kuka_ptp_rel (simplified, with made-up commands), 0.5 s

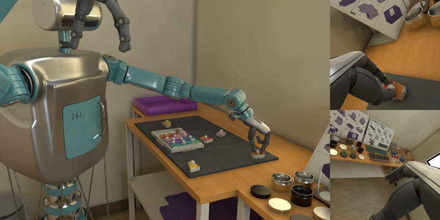R joints 123 53 -55 93 83 -115 36, 467 -322 474, 0 0 -100, 100 0 0, 96, tips 15 -12 123, 21 106 124, 4 106 125. L joints 76 33 -61 50 51 -54 24, 708 349 42, 0 0 -100, -99 -12 0, 2, tips 15 -34 124, 16 -57 126, 7 -43 72. Torso joints 270. Base. Camera 810 -779 496, -40 88 -26, 91 41 0

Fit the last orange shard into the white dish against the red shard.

R: PTP_REL {A1 -0.08, A2 0.04, A3 -0.01, A4 0.10, A5 0.01, A6 0.05, A7 0.06}
L: PTP_REL {A1 2.13, A2 2.51, A3 -1.39, A4 4.50, A5 1.29, A6 -2.86, A7 1.58}
L: GRIP(0.0)
L: SET_thumb({thumb_x -0.4, thumb_y -1.0, thumb_z -0.3})
L: SET_middle({middle_x 0.1, middle_y -0.2, middle_z -4.6})
